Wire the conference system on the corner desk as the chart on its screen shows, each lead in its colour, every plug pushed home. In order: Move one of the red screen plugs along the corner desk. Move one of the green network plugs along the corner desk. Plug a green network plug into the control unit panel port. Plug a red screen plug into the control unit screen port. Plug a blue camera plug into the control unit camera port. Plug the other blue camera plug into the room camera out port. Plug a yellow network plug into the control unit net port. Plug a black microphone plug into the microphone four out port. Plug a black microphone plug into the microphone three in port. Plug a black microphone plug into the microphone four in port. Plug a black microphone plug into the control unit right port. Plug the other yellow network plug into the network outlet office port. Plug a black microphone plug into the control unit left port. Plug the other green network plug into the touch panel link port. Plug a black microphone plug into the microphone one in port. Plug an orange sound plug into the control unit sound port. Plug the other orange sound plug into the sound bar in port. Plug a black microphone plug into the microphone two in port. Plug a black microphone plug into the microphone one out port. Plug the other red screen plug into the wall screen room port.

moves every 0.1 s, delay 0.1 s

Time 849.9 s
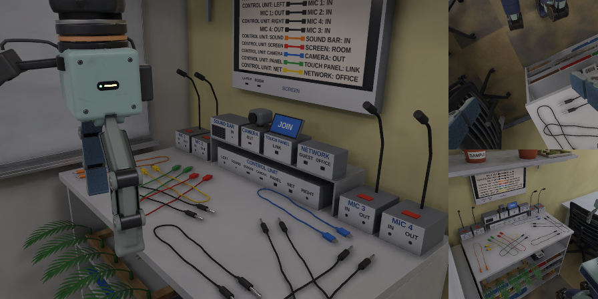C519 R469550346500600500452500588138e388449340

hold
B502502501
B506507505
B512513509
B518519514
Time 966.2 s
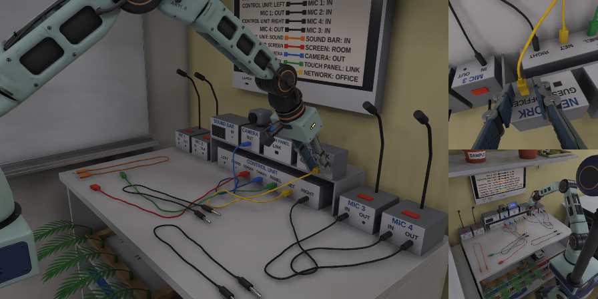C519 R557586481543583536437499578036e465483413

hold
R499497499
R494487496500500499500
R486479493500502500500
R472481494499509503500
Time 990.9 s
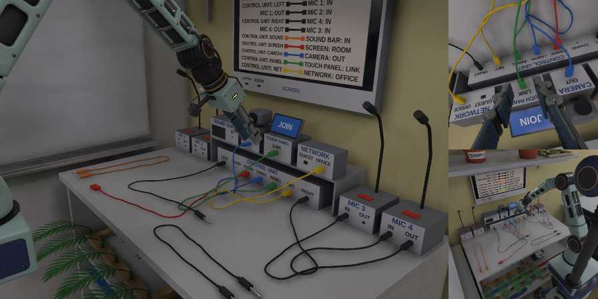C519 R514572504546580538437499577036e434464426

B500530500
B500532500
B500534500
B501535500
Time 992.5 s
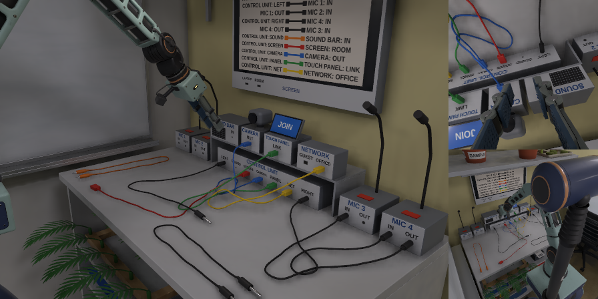C519 R490572536546580538437500578036e409464458

R498503493500505502500
R497506486499511505500
R495508481499516507500
R495510477498520508500
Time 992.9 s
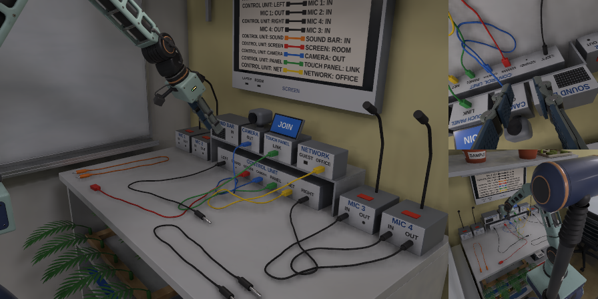C519 R489574533546582534443498582036e408464458

R494512474498522507500
R494512474498522506500
R494512473498523505500
R494512473497524504500
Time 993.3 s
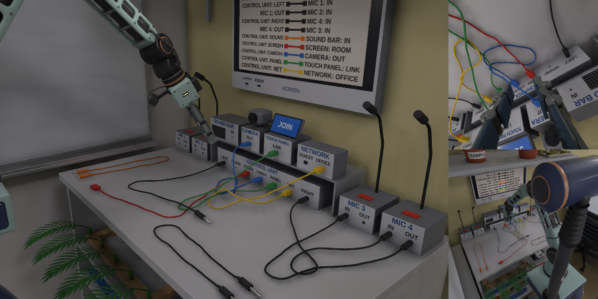C519 R487579522545588517472495596036e404464463

R494513473497524503500
R494512474497523502500
R494513473497524501500
R494513474497524499500
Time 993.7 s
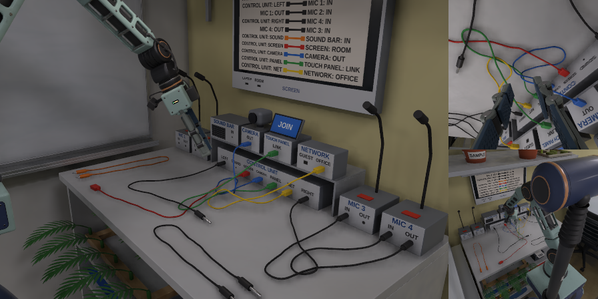C519 R484584510543590498509498600036e400466469

R494513474497524498500
R494513474497523497500
R494514473496523496500
R494515473496523495500
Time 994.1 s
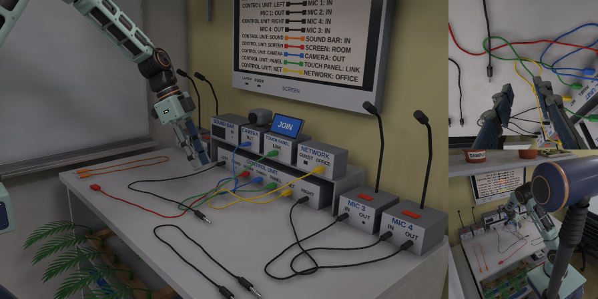C519 R482590498541589479544502590036e397470477

R495517474496522494500
R495517476497519494500e500517518
R495516480498515495500
R497513486498509497500
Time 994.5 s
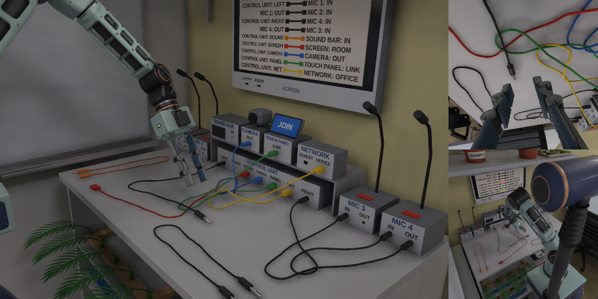C519 R479597486538584461571501571036e396477486

R498508492498505498500
R500502498
hold
hold
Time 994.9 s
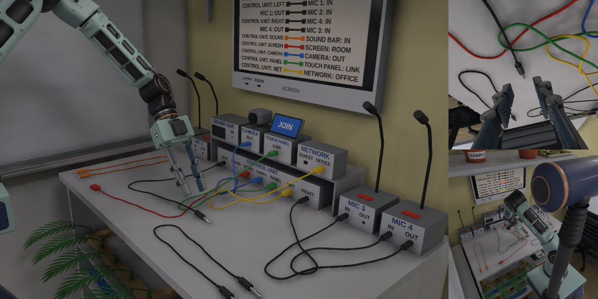C519 R478601482537581455577500564036e396480490

R504514495501497501500
R507527489501494501500
R506531489
R503527494500498500500
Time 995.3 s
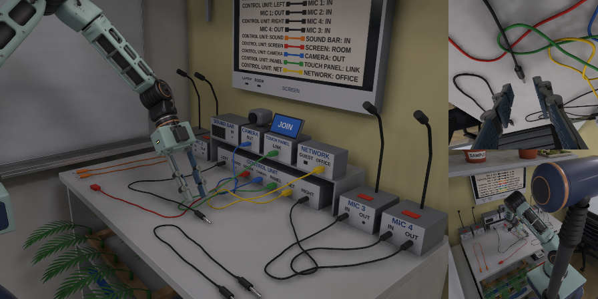C519 R480606480538582458574500567036e398483491

R502519498
R501511499
R500504500
hold
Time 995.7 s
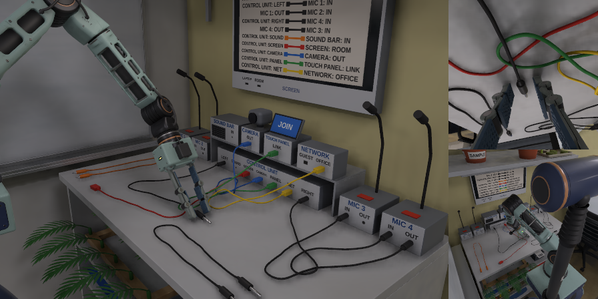C519 R481615478539582458573500568036e401489494

hold
R500502500500500500464
hold
hold
hold
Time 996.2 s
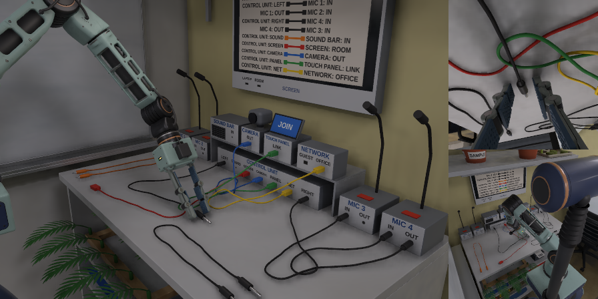C519 R481615478539582458573500568031e401489495

hold
hold
R499494501
R498480502
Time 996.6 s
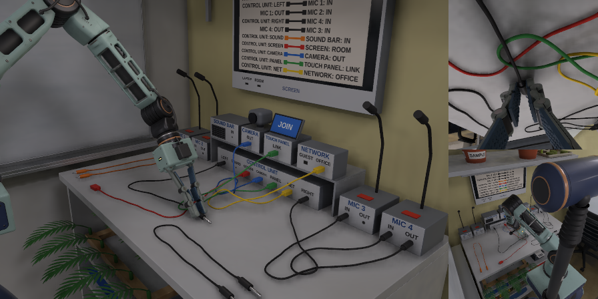C519 R481615478539582458573500568013e401489495

R495468510501497501500
R490461523502494502500
R486465534501491503500
R483473544501487503500
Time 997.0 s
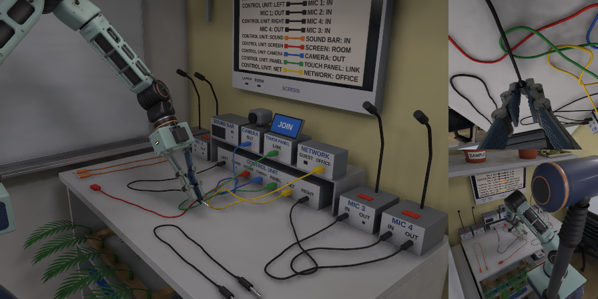C519 R479603483540583462570500572013e396479489

R482484548502485504500
R481491551503483504500
R482496551503482503500e494493496
R481498552503481502500
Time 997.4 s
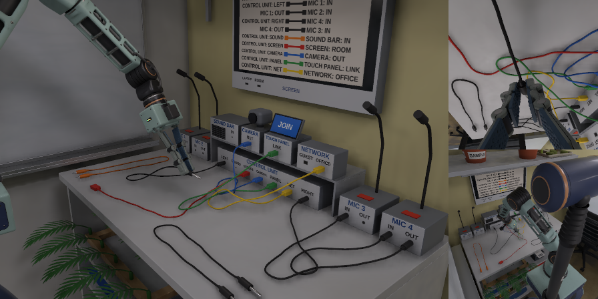C519 R471594504543587474552501586013e390473485

R481499553504480501500
R481500552504481500500
R481500552503481500500
R480500553502480499500
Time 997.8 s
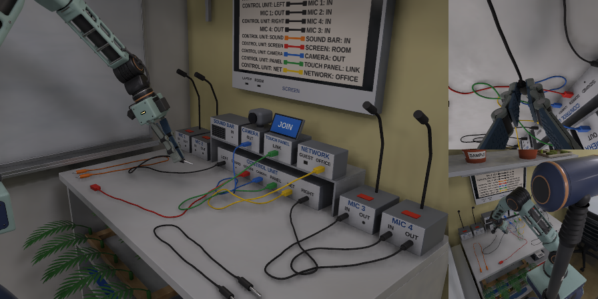C519 R462594527546588491525497597013e386473485

R481500551502480498500
R481500552503480497500
R481500552503481496500
R481500551502482495500
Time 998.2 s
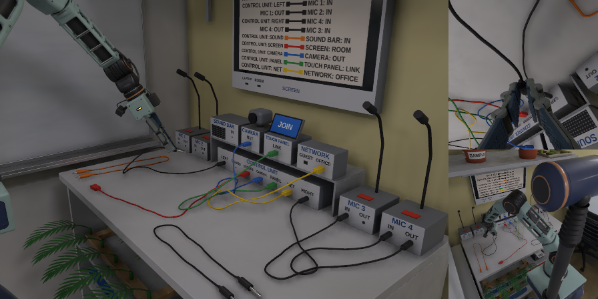C519 R453594550549587508495494600013e383475489

R480500552502481494500
R480500553502481494500
R481502551502482493500
R481505552502482492500e488520517
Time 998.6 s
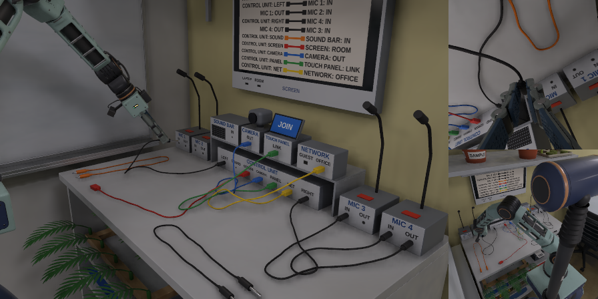C519 R444594573551582524467493594013e378481495

R481509551502484492500
R482516550502485492500
R487523546501487492500
R494529540501490494500
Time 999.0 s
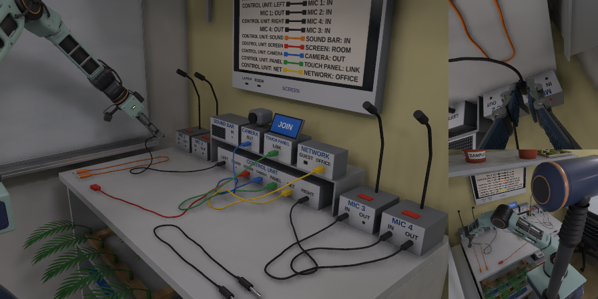C519 R436598595553576538444497583013e373492503

R503528530501494496500
R509524518
R509515508
R505506502
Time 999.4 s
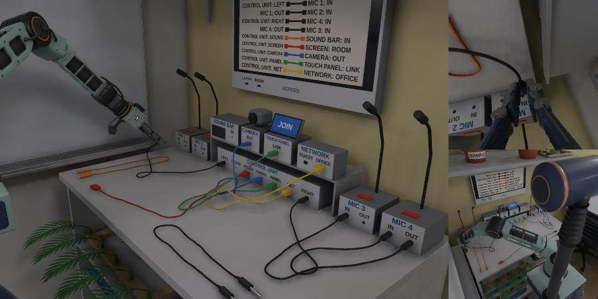C519 R436610609553572544436500577013e373508511

R502500500501500500500
R501500499
hold
hold
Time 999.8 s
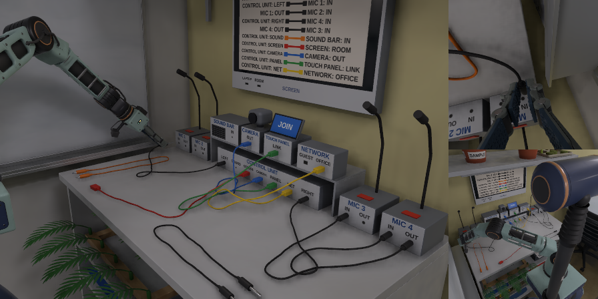C519 R437611609553572545436499577013e373509512

hold
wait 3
R504502499
R507504498499501500500
R506503498
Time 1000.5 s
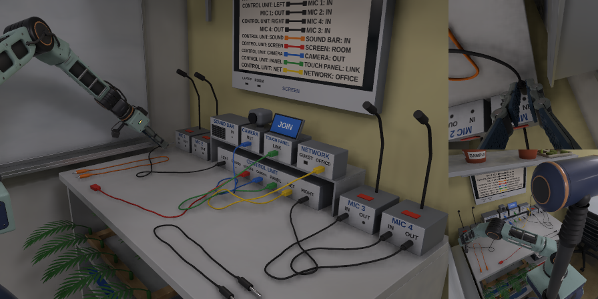C519 R438612609553572544436500577013e374510512

hold
hold
hold
hold
R502499500
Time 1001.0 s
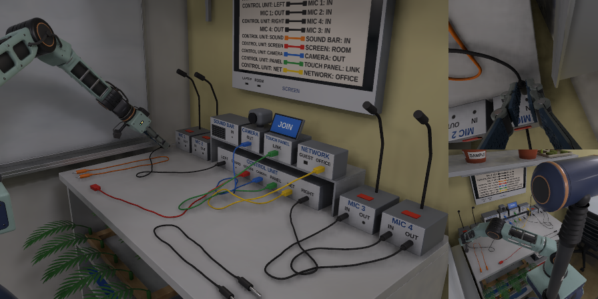C519 R439613608554572544437500578013e375510512

R505499501
R506499502500500501500
R505500502
R504500503
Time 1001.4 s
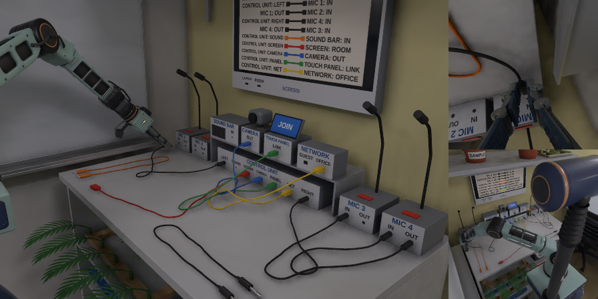C519 R441612609553573543437500578013e377511512

R504500504
R504500504
R505500503
R505500503
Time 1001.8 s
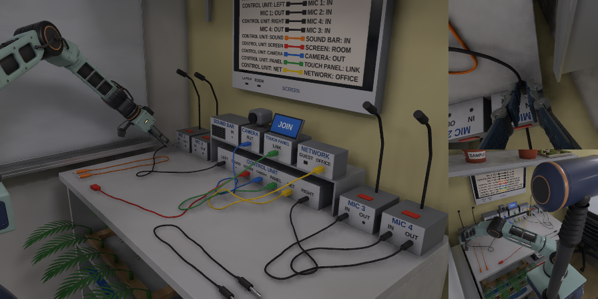C519 R443612611553573543437500578013e379512512

R505500503
R504500503
R505500503
R506500504
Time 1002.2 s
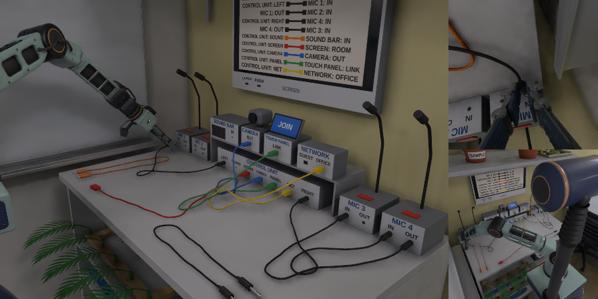C519 R444612612553573543437500578013e381513512

R506500505
R506501504
R506501505
R507501506
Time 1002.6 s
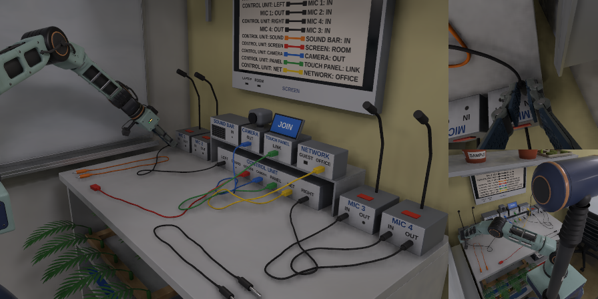C519 R446612613553573543437500578013e384515512

R509501506
R510501507
R510501507
R509501507
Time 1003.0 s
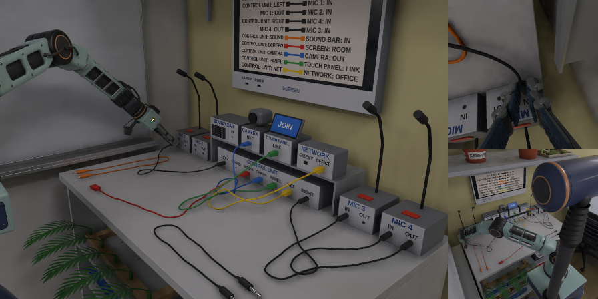C519 R447612615553573543437500578013e386517513

R509501506
R501501500
hold
hold
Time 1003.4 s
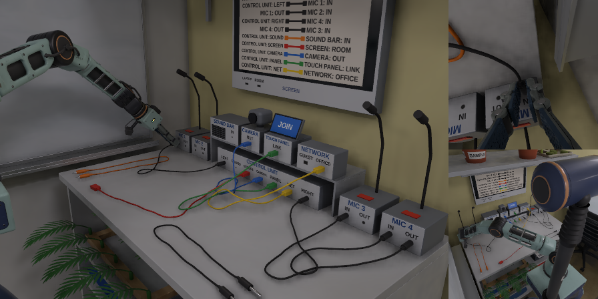C519 R448612615553573544437499578013e386517513

hold
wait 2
R501501500500500500523
hold
hold
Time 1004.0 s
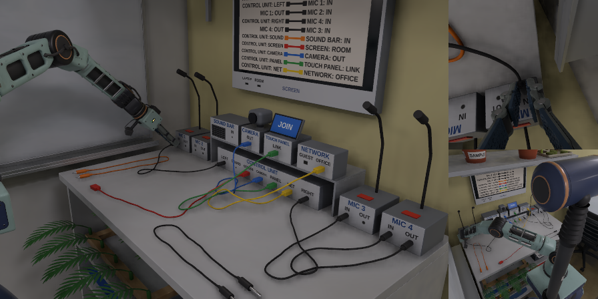C519 R448612615553573544437499578015e386517513

hold
hold
hold
R498496498
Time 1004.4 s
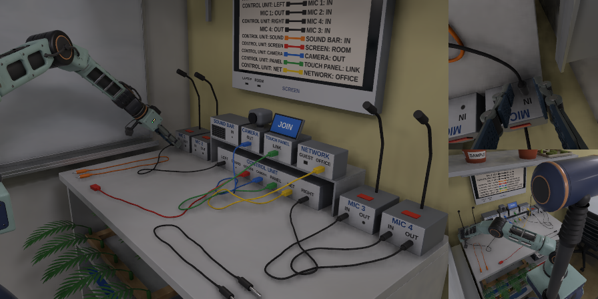C519 R448612615553573544437499578036e386517513

R490487492
R482478485497497499500
R476476478490491499500
R475481473484485499500
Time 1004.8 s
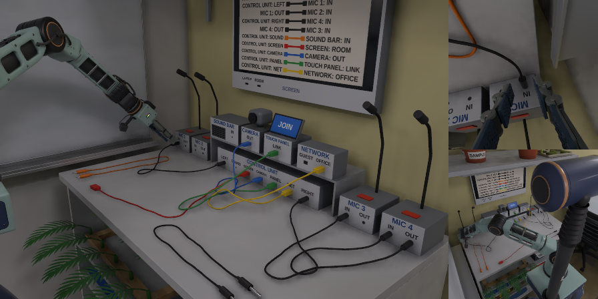C519 R443606610552574543434502575036e382509511

R478490474481480500500
R482497478480478501500
R484499480480477501500
R484499479481476502500
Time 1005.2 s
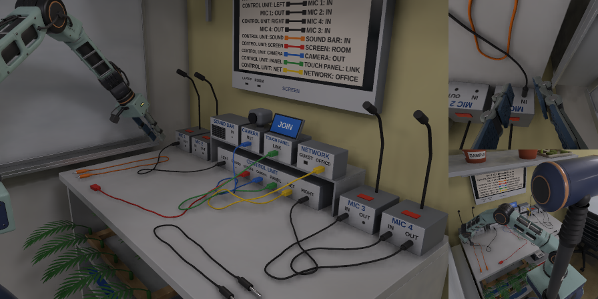C519 R433602599541584536415520548036e388495503

R483500479482476503500
R484500480483475503500
R484500480484474504500
R484500480486474505500
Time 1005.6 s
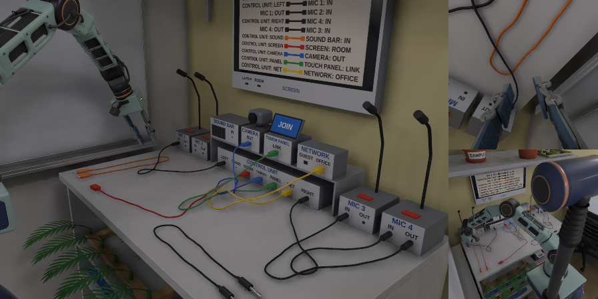C519 R426601591527593526404526507036e398492498

R484500480487474506500
R483500480488473506500
R483501480489473507500
R484501479490472507500
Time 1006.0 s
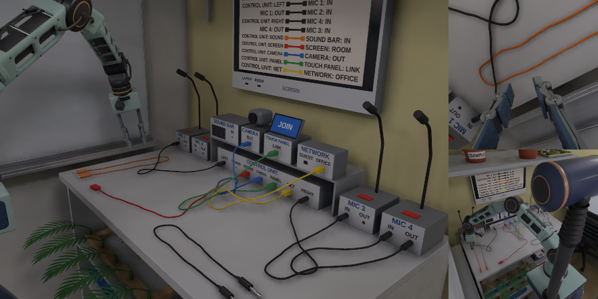C519 R418601582511598516408516465036e407491493

R484500480491472508500e522509492
R483500480492473509500
R484501480493473510500
R484501480494473510500
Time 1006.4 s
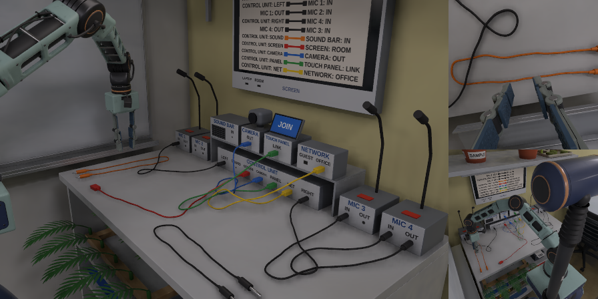C519 R411601573495600505430500429036e416494490

R484501480496473511500
R483501480497473512500
R483501480498473512500
R484501481499473512500
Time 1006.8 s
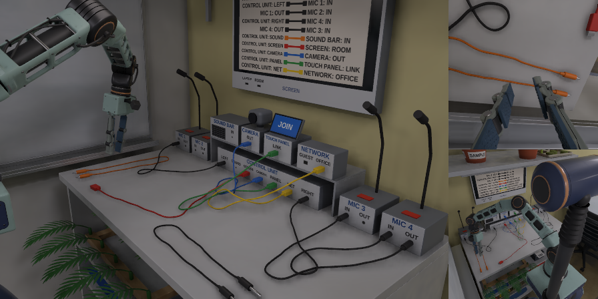C519 R404601564479598494466487407036e423499487

R484501480499474513500
R483501480500475514500
R483501480502475515500
R484502481503475516500e516522494
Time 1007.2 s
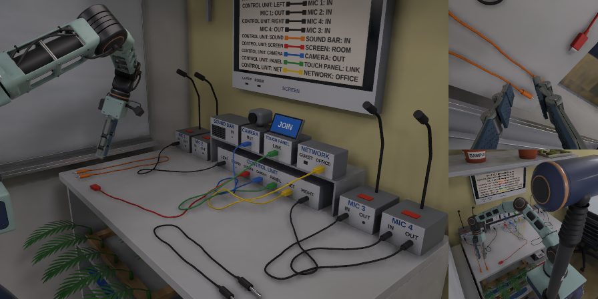C519 R397601555465592483508485401036e429505485

R485502482504478515500e515522495
R487501485504481513500
R489500488503485511500
R493501491502490508500
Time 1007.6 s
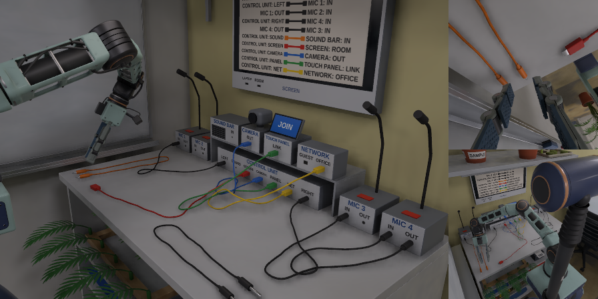C519 R391601547453584475542497409036e435513483

hold
R499500498500499501500
hold
hold
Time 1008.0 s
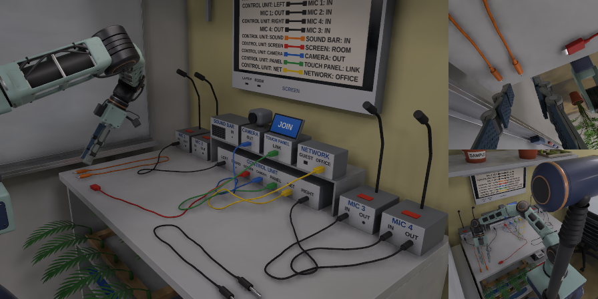C519 R389601546450582473547500412036e436515482

R497512501499495500500
R494524502499491500500
R494527502500493501500
R497523499500497500500
